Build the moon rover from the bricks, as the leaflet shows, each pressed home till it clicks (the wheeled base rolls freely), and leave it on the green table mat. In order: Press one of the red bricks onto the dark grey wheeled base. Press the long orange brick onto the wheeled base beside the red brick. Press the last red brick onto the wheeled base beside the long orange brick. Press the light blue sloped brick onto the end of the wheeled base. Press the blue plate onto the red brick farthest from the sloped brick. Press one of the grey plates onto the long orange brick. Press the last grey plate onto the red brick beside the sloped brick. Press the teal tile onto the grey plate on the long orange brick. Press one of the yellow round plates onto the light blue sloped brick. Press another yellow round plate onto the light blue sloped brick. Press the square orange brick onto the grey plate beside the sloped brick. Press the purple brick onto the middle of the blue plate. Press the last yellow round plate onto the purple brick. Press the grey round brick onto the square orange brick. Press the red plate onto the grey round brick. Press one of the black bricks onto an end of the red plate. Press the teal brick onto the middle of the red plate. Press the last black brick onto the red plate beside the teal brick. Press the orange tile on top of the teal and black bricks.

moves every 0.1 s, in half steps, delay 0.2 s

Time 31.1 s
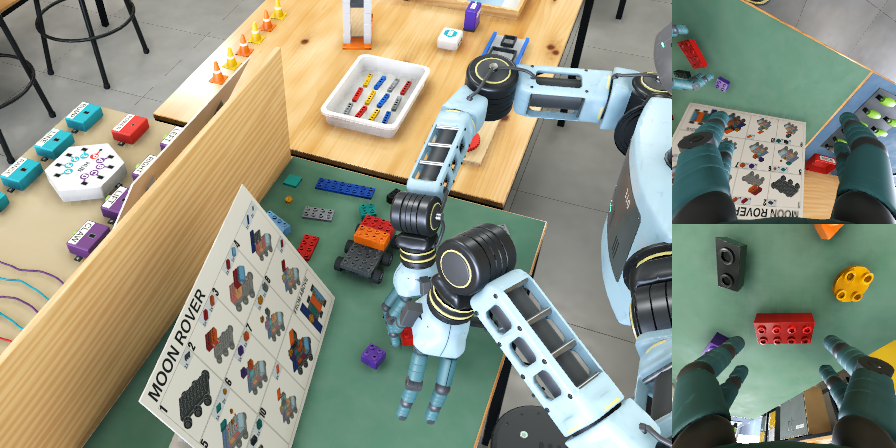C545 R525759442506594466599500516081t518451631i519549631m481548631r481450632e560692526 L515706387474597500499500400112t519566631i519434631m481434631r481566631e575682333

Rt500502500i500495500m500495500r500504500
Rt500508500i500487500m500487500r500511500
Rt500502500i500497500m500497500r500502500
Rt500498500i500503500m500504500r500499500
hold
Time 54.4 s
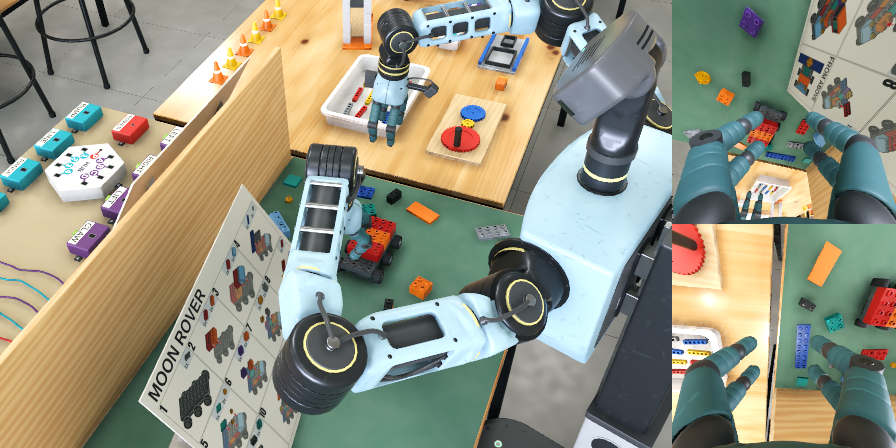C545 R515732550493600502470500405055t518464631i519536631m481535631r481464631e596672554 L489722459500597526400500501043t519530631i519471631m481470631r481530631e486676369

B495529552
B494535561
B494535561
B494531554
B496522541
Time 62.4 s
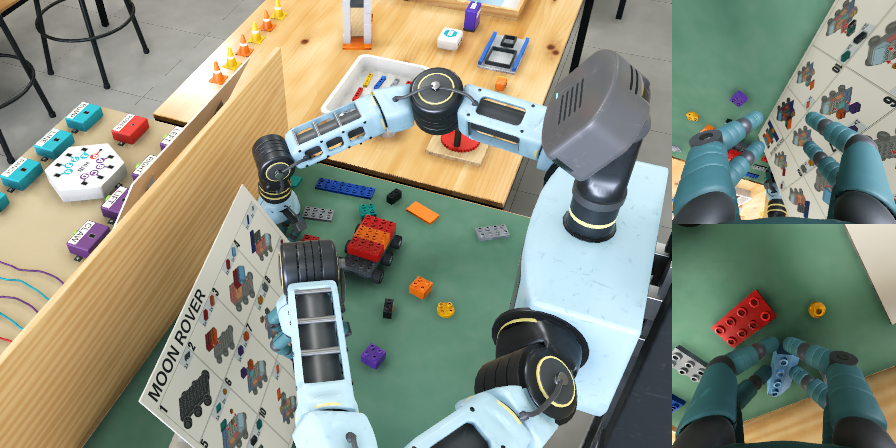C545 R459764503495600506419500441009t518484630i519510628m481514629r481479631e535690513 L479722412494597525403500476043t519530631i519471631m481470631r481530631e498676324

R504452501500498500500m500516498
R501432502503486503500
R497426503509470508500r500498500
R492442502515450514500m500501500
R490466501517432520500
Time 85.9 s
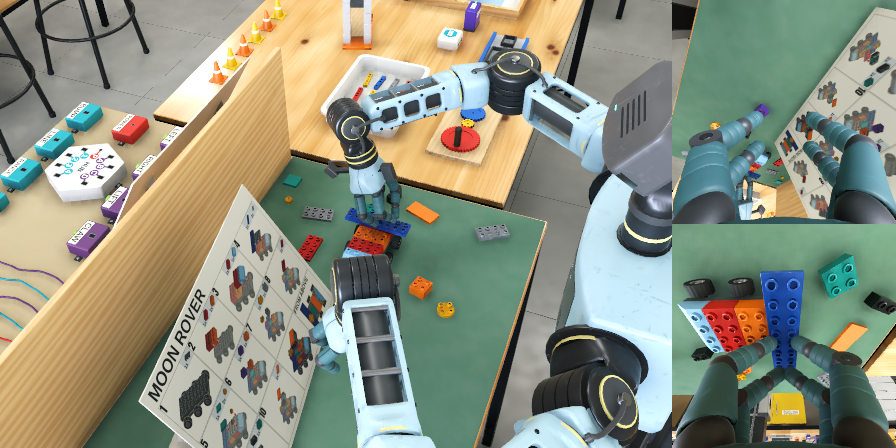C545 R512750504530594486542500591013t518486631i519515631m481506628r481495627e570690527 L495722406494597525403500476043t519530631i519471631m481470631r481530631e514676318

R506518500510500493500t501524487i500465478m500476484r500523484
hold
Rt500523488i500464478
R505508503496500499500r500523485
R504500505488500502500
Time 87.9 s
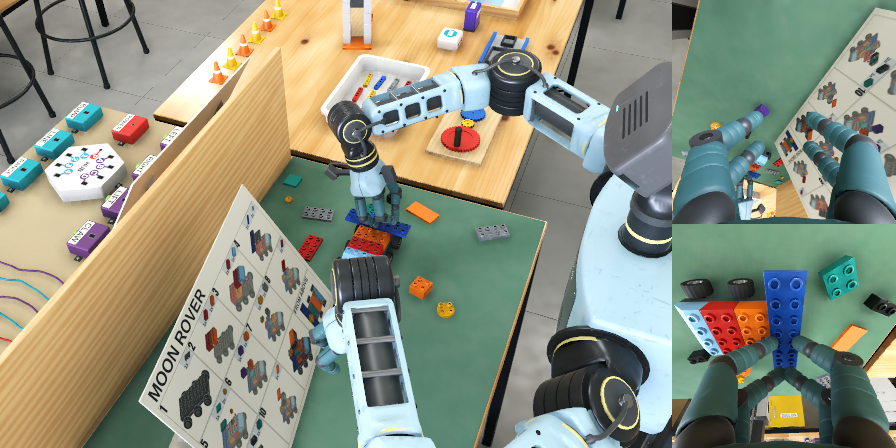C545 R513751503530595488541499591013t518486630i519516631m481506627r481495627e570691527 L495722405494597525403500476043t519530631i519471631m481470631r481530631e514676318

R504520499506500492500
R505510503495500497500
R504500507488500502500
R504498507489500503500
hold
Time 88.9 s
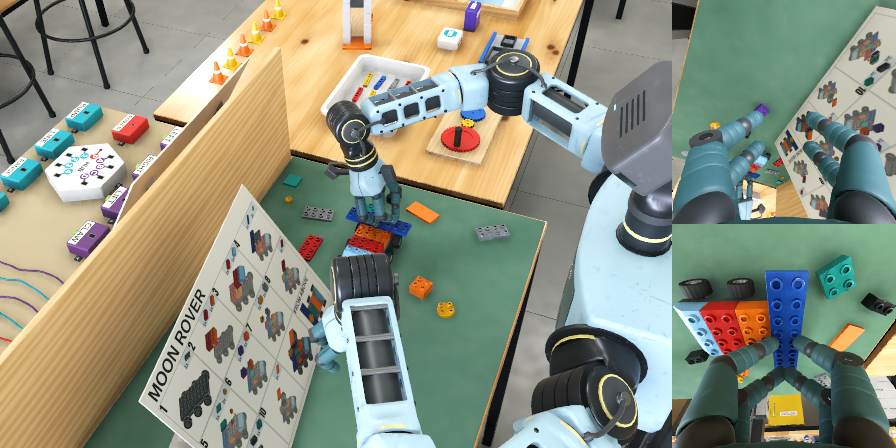C545 R513750504531594489541497591013t518487630i519517631m481505627r481495627e570691527 L494722406494597525403500476043t519530631i519471631m481470631r481530631e514676318

Rt500510496i500480492m500494497r500506497
hold
hold
hold
hold
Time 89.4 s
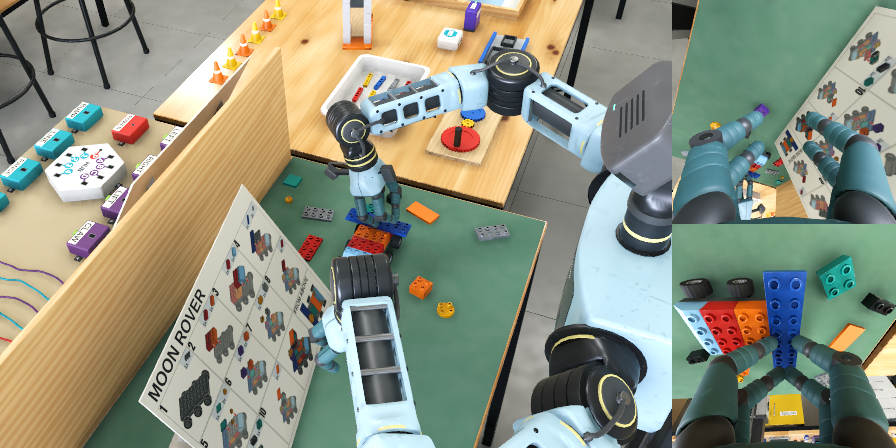C545 R513750504531594488541498591013t518486630i519516631m481507628r481495628e570691527 L495722406494597525403500476043t519530631i519471631m481470631r481530631e514676318

hold
Rt500507497i500485494m500497498r500503498 L510500499500514500500
R502498499t500490502i500504500m500514504r500485504 L518500497500532500500
R502496499t500472502i500526501m500535504r500464505 L529500493500556500500
R502494499t500466501i500534500m500541503r500458503 L536498489500572500500
R502492499t500469498m500531500 L542498487500582500500
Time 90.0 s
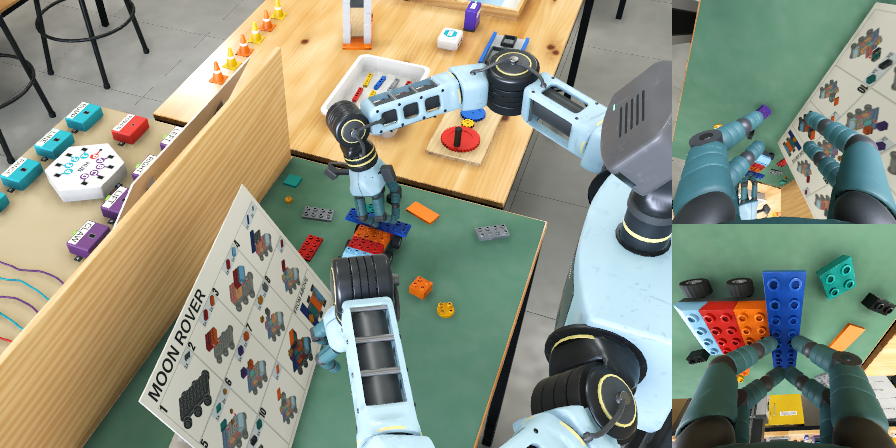C545 R513750504531594488541498591014t518485630i519515631m481508628r481493628e570691527 L496722406495597525402500482043t519530631i519471631m481470631r481530631e514677318

R504486499t500478496 L543498485500586500500
R506468500500502500500t500491498 L543498485500586500500
R516454499500508500500t500501500e515476508 L539498484500582500500e499498502
R551458501500524500500t500506502 L534500488500568500500
R588476501500542500500 L524500491500550500500
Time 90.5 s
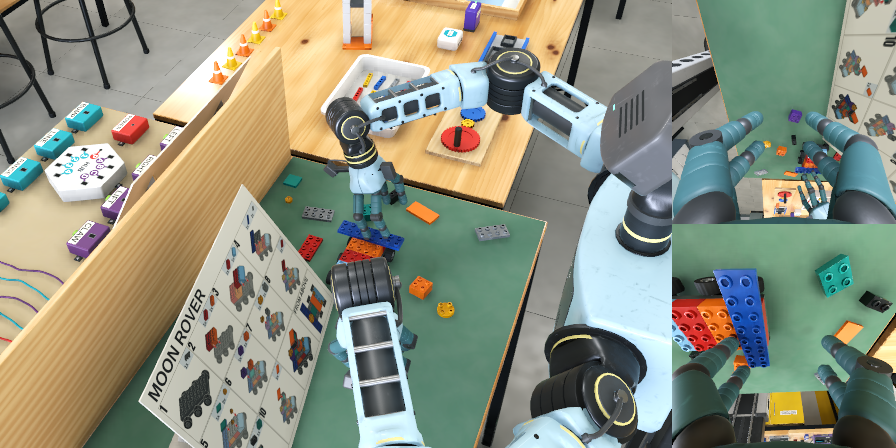C545 R513747504531594488542498591087t518445630i519548631m481548631r481452631e571689527 L504721403511597523410500543043t519530631i519471631m481470631r481530631e515679316

R618498504498558501500 L517498495500528500500
R633512504496564501500
R637520505496568499500 L506498500500504500500
R637522505496568499500 L502500499
R637524503497568497500
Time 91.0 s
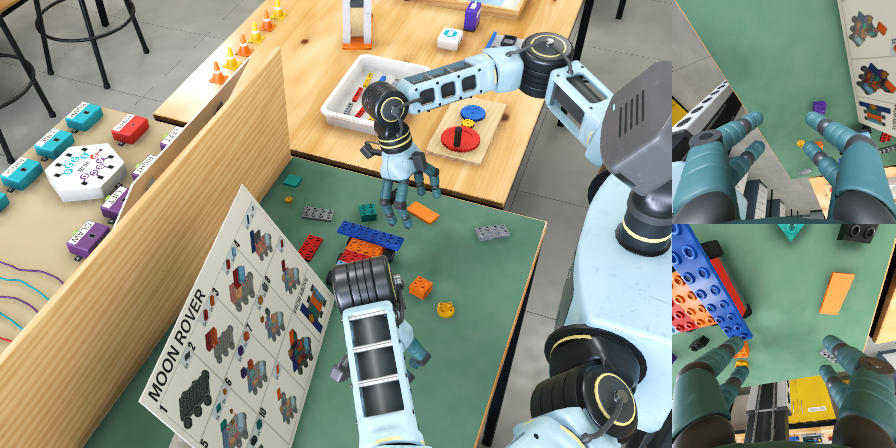C545 R529744504525595480566499575082t518450631i519549631m481549631r481451631e589688536 L508721401517597520426499567043t519530631i519471631m481470631r481530631e515679316

R635524503498568499500
R630528502498566499500
R620534503498560499500
R586542501498544499500
R551544501498526499500
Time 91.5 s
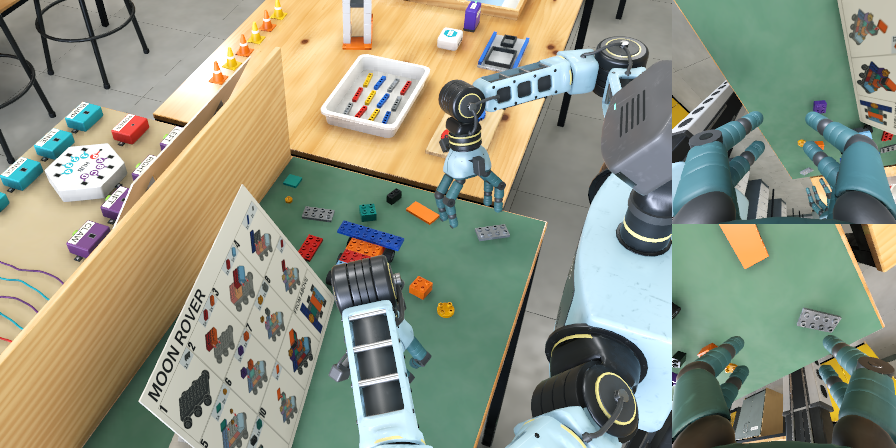C545 R559749505510594468595501531082t518450631i519549631m481549631r481451631e632694536 L508721401517597520426500567043t519530631i519471631m481470631r481530631e515679316

R521534500
hold
hold
hold
hold
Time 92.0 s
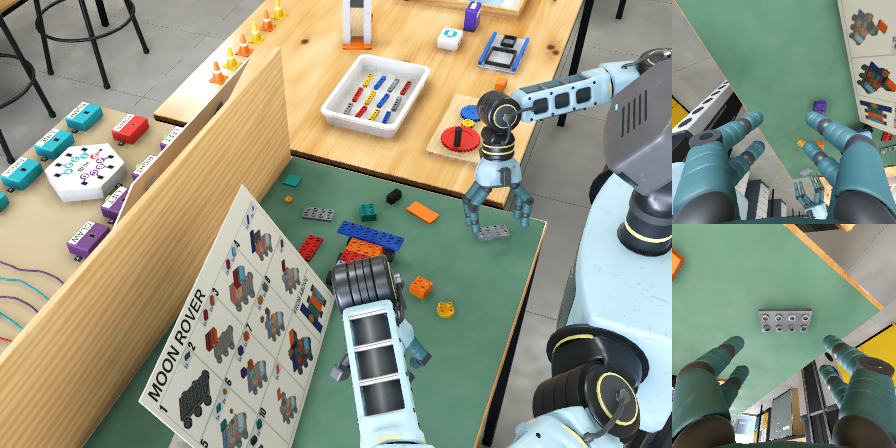C545 R567756505505594466599500516082t518450632i519549631m481549631r481451631e640695533 L508722401517597519426500567043t519530631i519471631m481470631r481530631e515679316

hold
hold
hold
hold
hold
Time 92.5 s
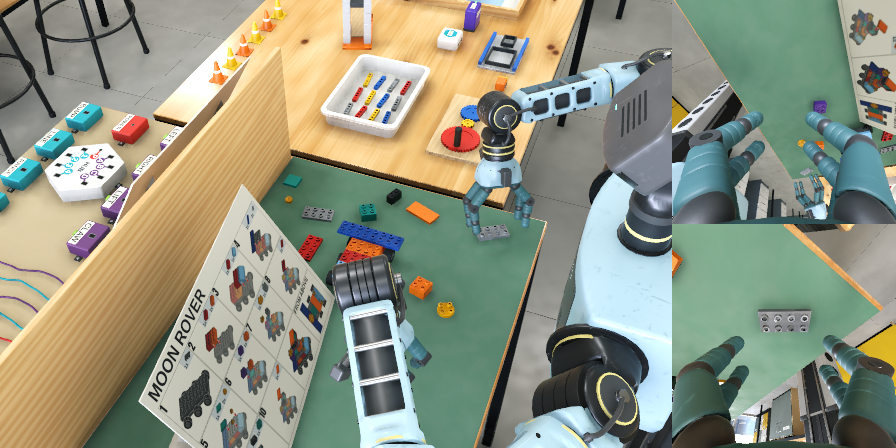C545 R568756505505594466599500516082t518450632i519549631m481549631r481451631e640695533 L508721401517597519426499567043t519530631i519471631m481470631r481530631e515679316

hold
hold
hold
R499500498
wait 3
R504514499t500504500i500495500m500495500r500505500
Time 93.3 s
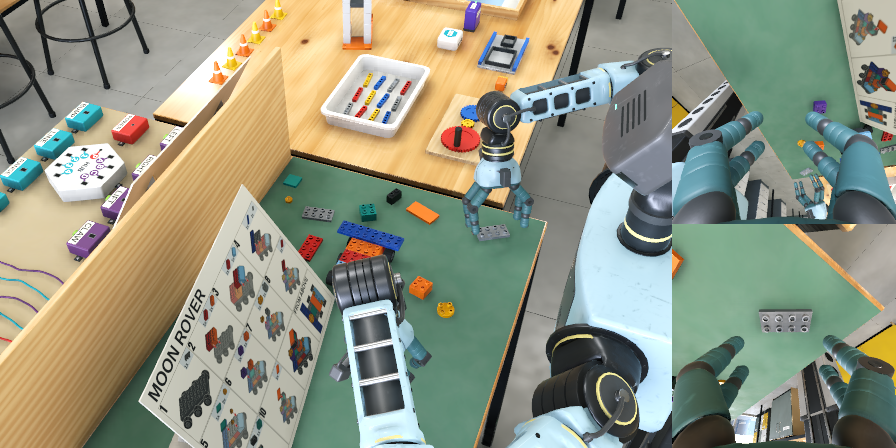C545 R567756505505594466599500516082t518450632i519549631m481549631r481451631e640695533 L508721401517597519426500567043t519530631i519471631m481470631r481530631e515679316

R504530499
R504538499i500495500r500505500
R504536499t500504500m500497500r500503500
R502522499t500505500i500491500m500491500r500510500
R502512499t500502500i500499500m500499500r500501500
Rt500507499i500488499m500488499r500512499
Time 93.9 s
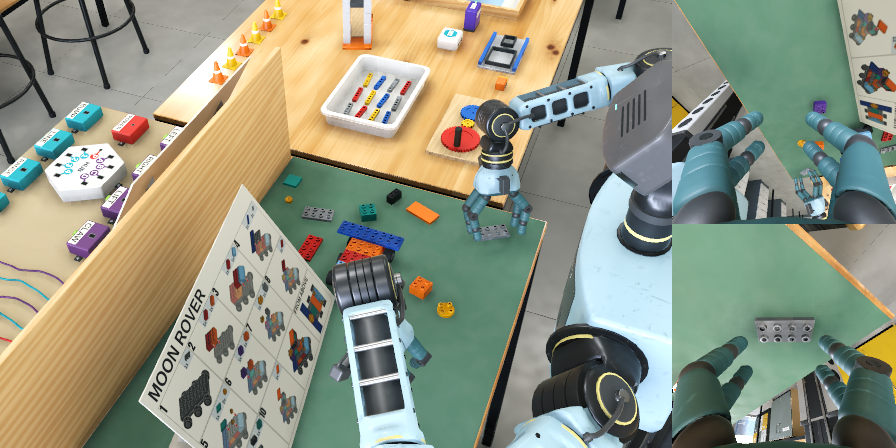C545 R568762505505594466599500516073t518455631i519544631m481544631r481456631e639695534 L508721401517597519426500567043t519530631i519471631m481470631r481530631e515679316

Rt500499500i500503500m500503500r500497500
hold
hold
Rt500508500i500491500m500491500r500509500
Rt500511500i500488500m500488500r500512500
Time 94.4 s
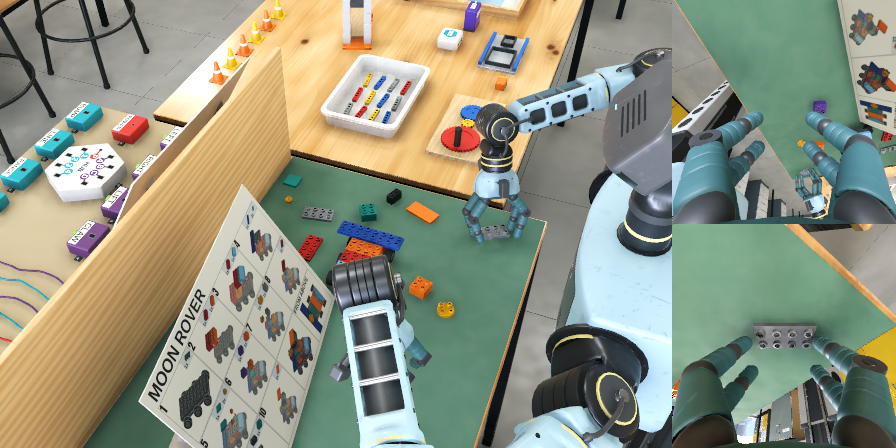C545 R568763505505594466599500516067t518458631i519541631m481541631r481459631e639695534 L508721401517597519426500567043t519530631i519471631m481470631r481530631e515679316

Rt500511500i500488500r500512500
R502498499t500512500i500488500m500488500r500512500
Rt500512500i500488500m500488500r500512500
Rt500499500i500500499m500487500r500512500
R501500498t500506498i500490498m500493498r500507498
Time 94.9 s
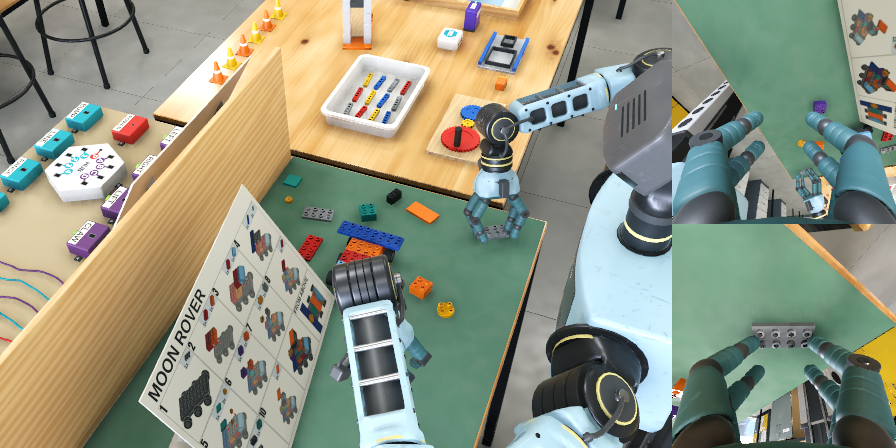C545 R568763506505594466599500516045t518470632i519530632m481528631r481473631e639695534 L508721401517597519426500567043t519530631i519471631m481470631r481530631e515679316

Rt500507498i500490497
Rt500510498i500487498m500496498r500504498
Rt500510498i500487497r500504498
Rt500511498i500485497m500495499r500505499
Ri500484496m500495498r500505498
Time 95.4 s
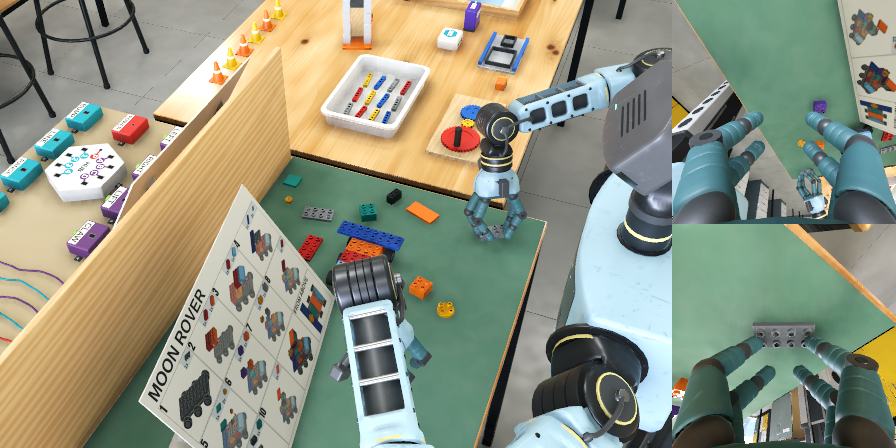C545 R568763506505594466599500516043t518471631i519530631m481517630r481484629e639695534 L508721401517597519426500567043t519530631i519471631m481470631r481530631e515679316

Rt500512498i500483496m500495498r500504499
Rt500513497i500481495m500495498r500504498
Rt500514497i500480495r500504499
Rt500515496i500478494m500496498r500505498
hold
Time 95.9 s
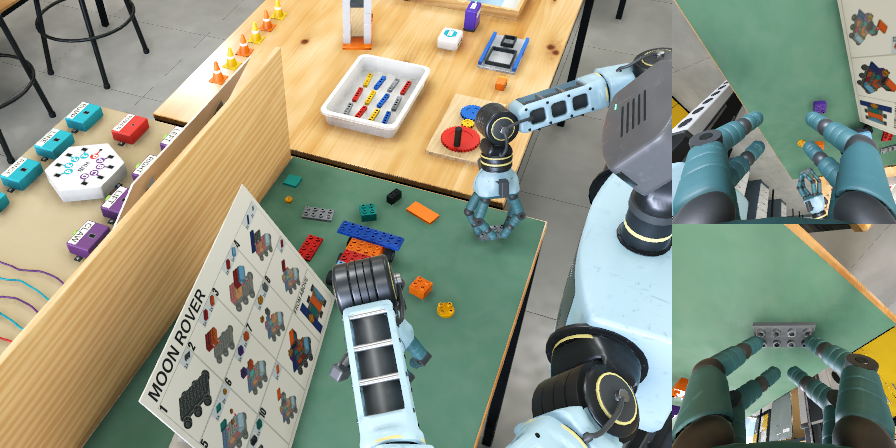C545 R568763506505594466599500516042t518471631i519530631m481510627r481490627e639695534 L508721401517597519426500567043t519530631i519471631m481470631r481530631e515679316

Rt500517496i500476493m500496498r500504498
Rt500518495i500474492m500496498r500504498
R501486498500502500500i500473492m500495498r500504498
R499466496t500519495i500472491m500495498r500505498
R479446485500510500500t500520494i500470490m500494497r500506497
R452438473500522500500
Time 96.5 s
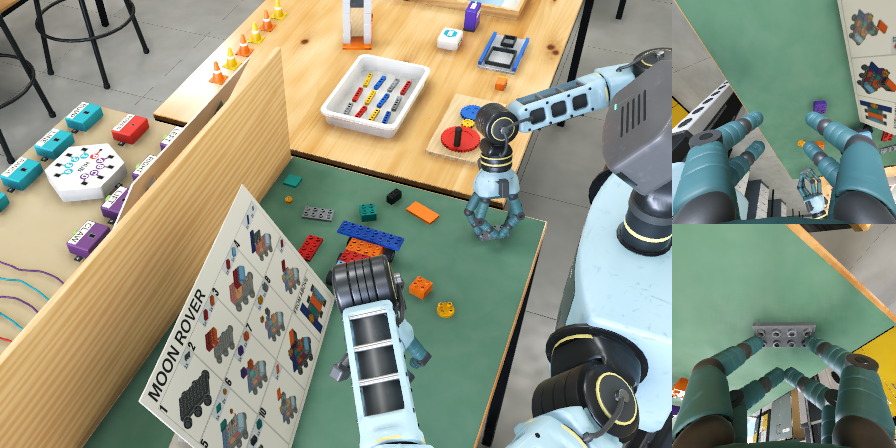C545 R568763505505594466599500516042t518471631i519530631m481507626r481493626e639695534 L508721401517597519426500567043t519530631i519471631m481470631r481530631e515679316

R422438457500534500500t500522493i500468488m500492496r500508496
R405444447500542500500i500466488m500491496r500509496
R394448440500548500500t501523493i500465487m500490495r500510495
R392450439500550500500t501524492i500464486m500489494r500511494e394474522 Le500500500
R392450439498550501500t501525492i500463485m500488494r500512494
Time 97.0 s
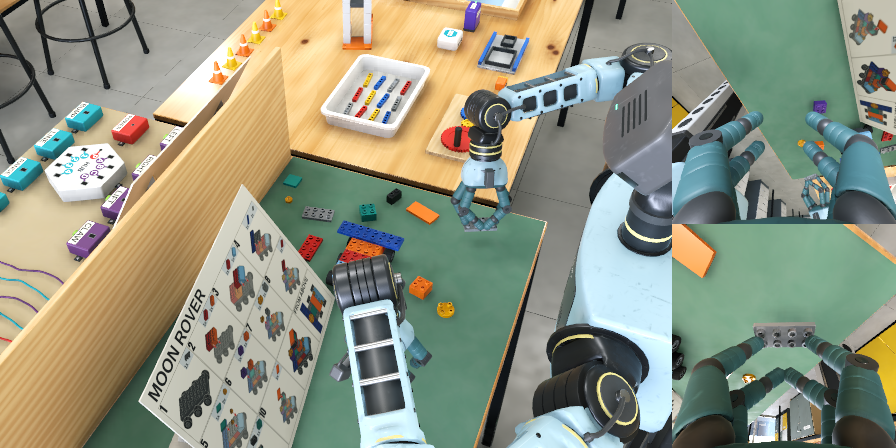C545 R555750499499594466600500496042t518471631i519530632m481506625r481494625e626694538 L508721401517597519426500567043t519530631i519471631m481470631r481530631e515679316

R395452442499548502500t500526491i500462484m500487493r500513493
R410458450499542502500i500461483m500486492r500513492
R432468460499532502500t500527490i500460482m500485491r500514491
R457478475499522502500t500528490i500459482r500515491
hold
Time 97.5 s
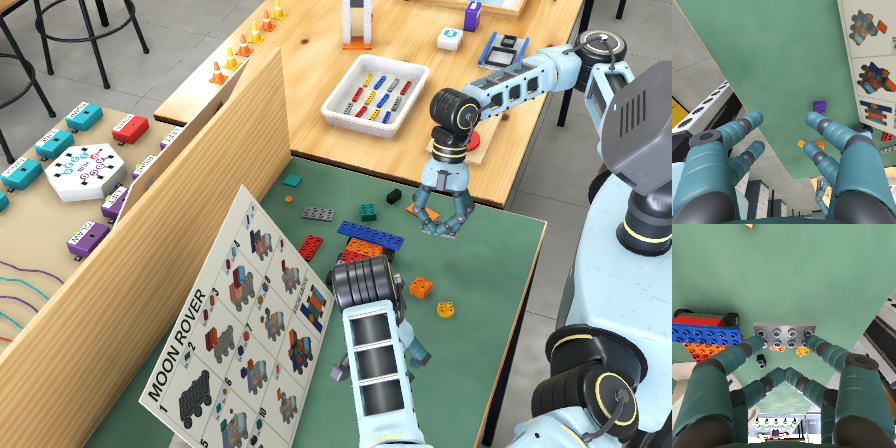C545 R534741488489594468594499466042t519471631i519530632m481506625r481495625e609689540 L508722401517597519426500567043t519530631i519471631m481470631r481530631e515679316

hold
hold
R502500499
hold
B501500500
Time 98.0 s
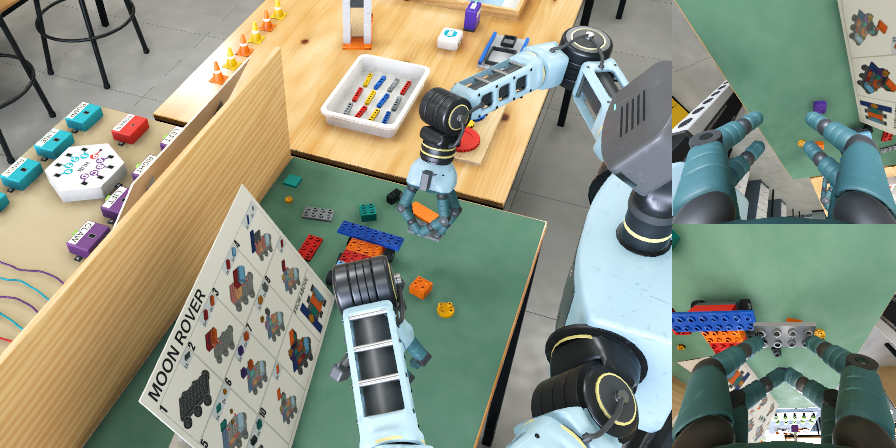C545 R529738485485594469590500457042t519472631i519530632m481506625r481495625e603687539 L508721401517597519426499567043t519530631i519471631m481470631r481530631e515679316

B509503500
B522508501
B535514501
B543517502
B546518502
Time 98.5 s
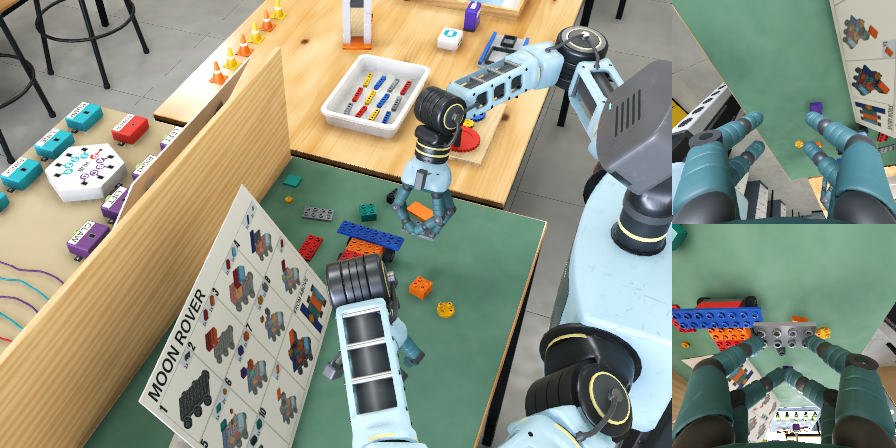C545 R522738485485594469590500457042t519472631i519530632m481506625r481495625e595687540 L502721402516597519426499567043t519530631i519471631m481470631r481530631e507679317

B543516502
B533512501
B519507500
hold
hold
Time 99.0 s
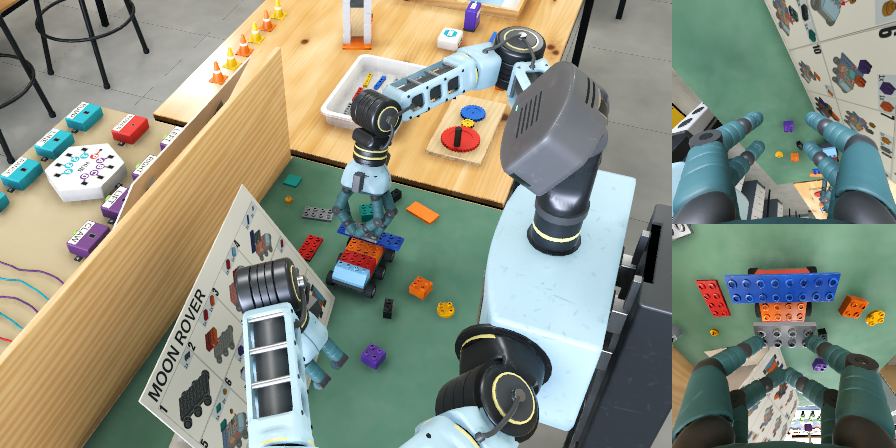C545 R498739485486594469590499457042t519472631i519530632m481506625r481495625e574687541 L479722402518596520426500567043t519530631i519471631m481470631r481530631e487679317

hold
hold
hold
hold
hold
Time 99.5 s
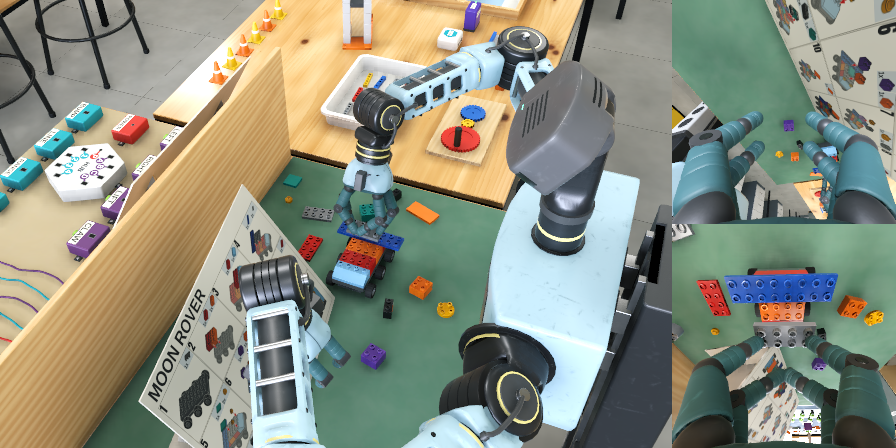C545 R500739486486594469590500457042t519472631i519530632m481506625r481495625e574687541 L480721402517597520426500567043t519530631i519471631m481470631r481530631e487679317

hold
hold
hold
hold
R501516502
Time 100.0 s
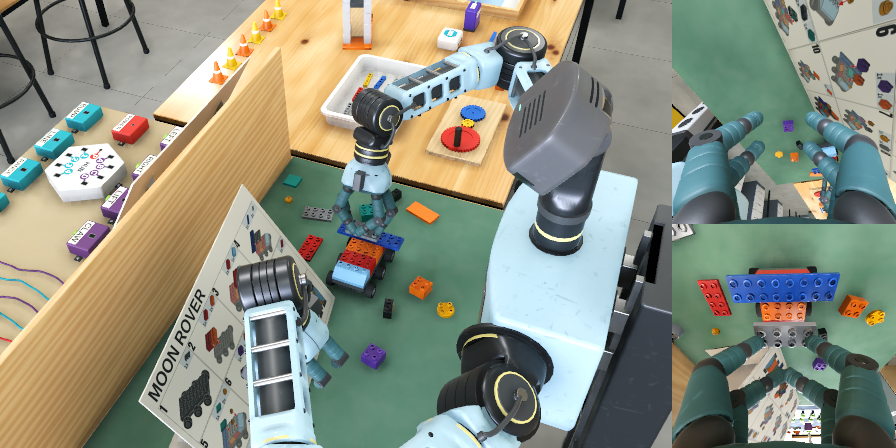C545 R500739485485594469590500457042t519472631i519530632m481506625r481495625e574687541 L480721402517597520426499567043t519530631i519471631m481470631r481530631e487679317

R503532503
R505542503
R504540501
R502526499
hold
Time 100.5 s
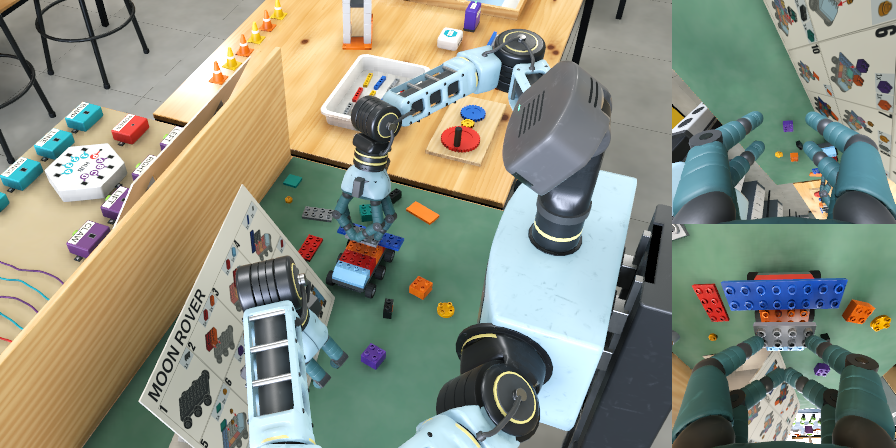C545 R500744486486594469590500457042t519472631i519530632m481506625r481495625e574689541 L480721402517597520426500567043t519530631i519471631m481470631r481530631e487679317

hold
hold
hold
R502500499
hold
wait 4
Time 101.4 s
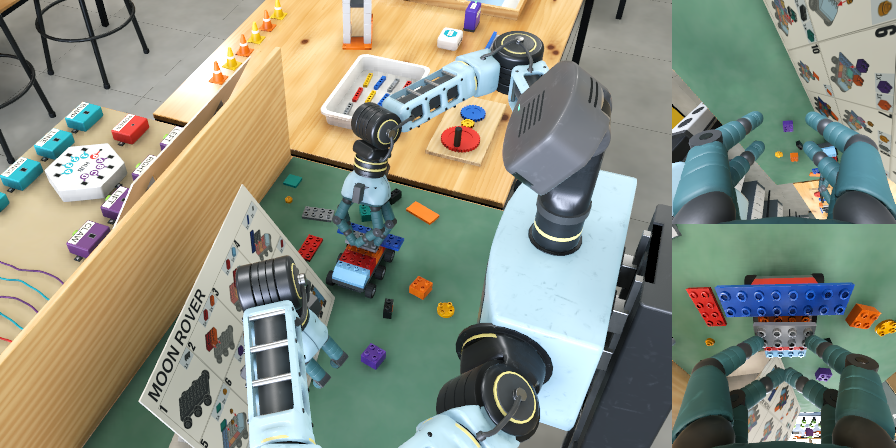C545 R500746486486594469590500457042t519472631i519530632m481506625r481495625e574690541 L480721402517597520426500567043t519530631i519471631m481470631r481530631e487679317

R504502499500496500500
R504504499500494500500
R504508499
R502512499
R502512499
R502510499
hold
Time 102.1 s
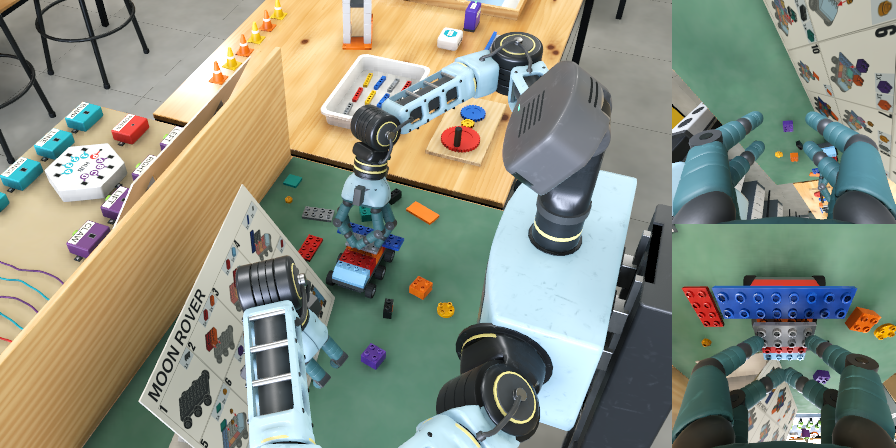C545 R500748486487594468592500460042t519472631i519530632m481506625r481495625e574690541 L480721402517597520426500567043t519530631i519471631m481470631r481530631e487679317

R504506499
R504508499
R502510499
R502514499
R502518499
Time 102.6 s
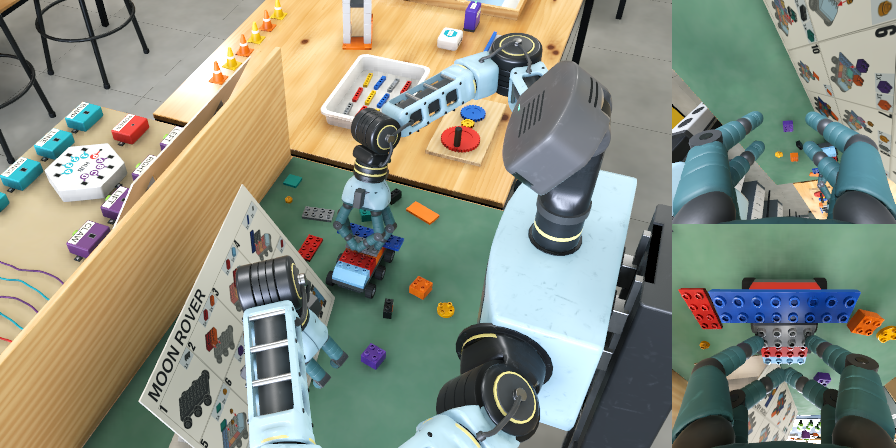C545 R500749486486594468592500460042t519472631i519530632m481506625r481495625e574691541 L480721402517597520426499567043t519530631i519471631m481470631r481530631e487679317

R501522498
R501524498499500498500
R501522498499500496500
R502520499496500495500
R502518499496498495500
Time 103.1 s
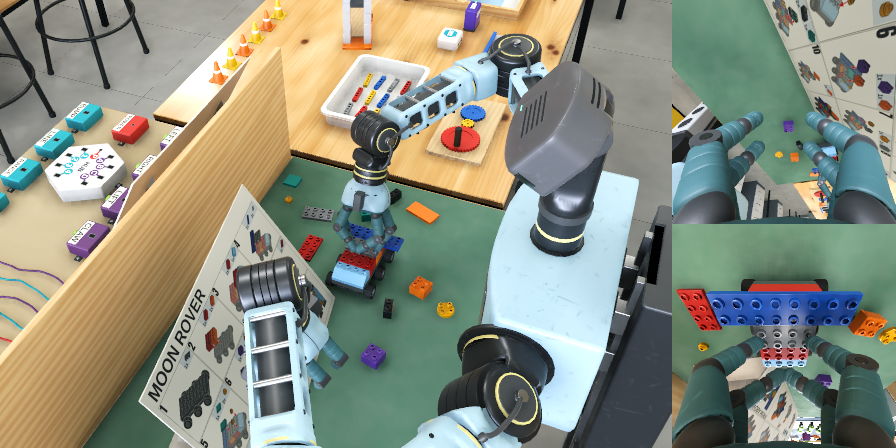C545 R500750486487594469591500460042t518472631i519530632m481506625r481495625e573691541 L480721402517597520426499567043t519530631i519471631m481470631r481530631e487679317

hold
R504510501498498501500
R507502502499500502500
R507500502499500504500
hold
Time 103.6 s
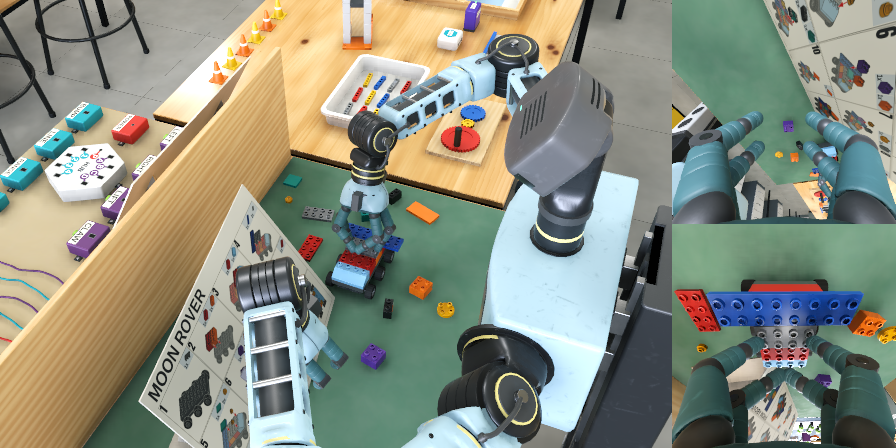C545 R500750486488594469592499460042t518472631i519531632m481506625r481495625e573691541 L480722402517597520426500567043t519530631i519471631m481470631r481530631e487679317

hold
hold
R503500497500500500500
hold
hold
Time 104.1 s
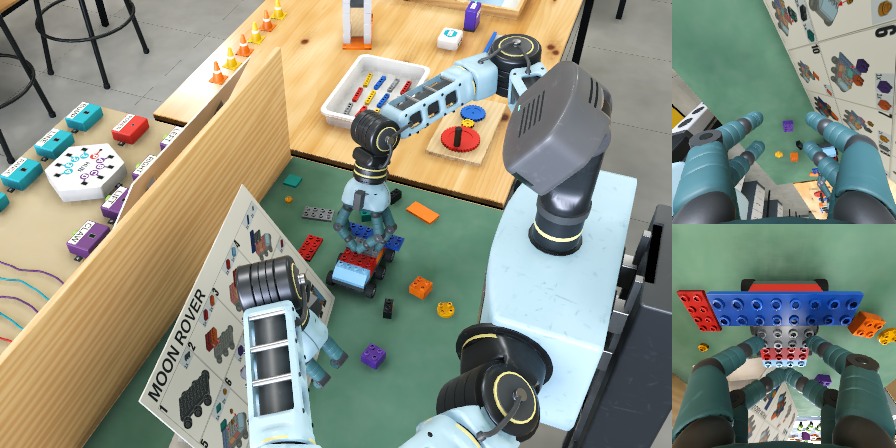C545 R500750486487594469592499460042t518472631i519531632m481506625r481495625e574691541 L480721402517597520426500567043t519530631i519471631m481470631r481530631e487679317

hold
R504498499t500526491i500460483m500486492r500513492
Rt500513497i500475493m500502501r500498501
R502494499t500492501i500502500m500528507r500472507
R502492499t500480501i500517500m500542506r500458506
R500490500t500477500i500521499m500539504r500461504
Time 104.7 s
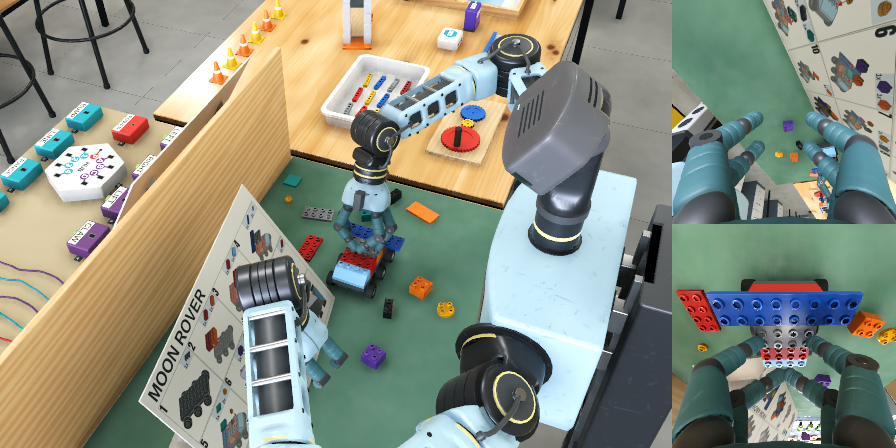C545 R500750486487594469592499460042t518472631i519530632m481507626r481493626e574691541 L480721402517597520426500567043t519530631i519471631m481470631r481530631e487679317

R500486500t500484499
R499470502t500495499i500508499
R497456509502498499500m500504499
R479460535500494500500
R461478566500488500500
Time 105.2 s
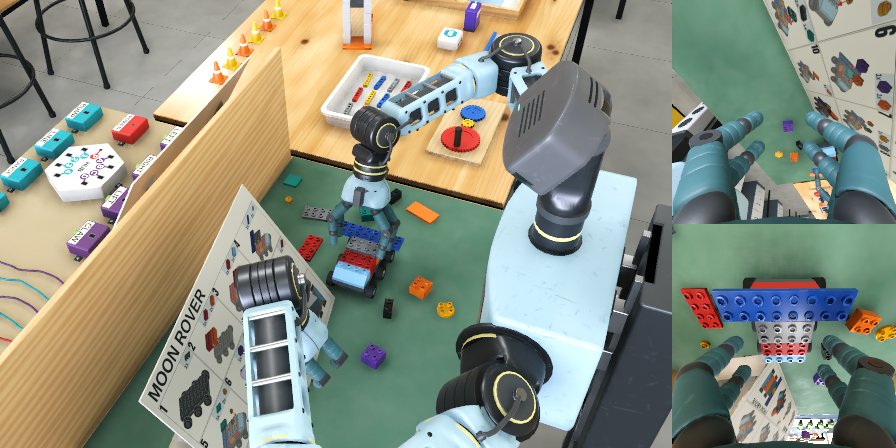C545 R500748486487594469592499460083t518450631i519549631m481548632r481453632e574690541 L480721402517597520426500567043t519530631i519471631m481470631r481530631e487679317

R443502590500486500500e476496497
R436520602501484502500
R432528608501484502500
R434532609501484502500
R439536604502484501500
